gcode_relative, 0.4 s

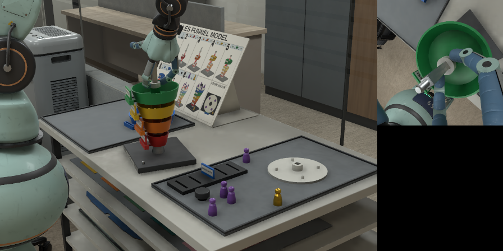R 362 46 1005, 1 48 -88, 5 -88 -48, 97, tips 0 -119 121, 23 11 149, -22 11 148. Base. Camera -327 -1188 1389, 51 79 -34, 83 -55 -3

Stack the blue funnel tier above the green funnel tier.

G91 G1 X0.0 Y0.0 Z0.0 A0.0 B0.0 C0.0 S106.9
M100 (index) 4.2 4.6 -1.8
M100 (middle) -5.2 3.7 0.0
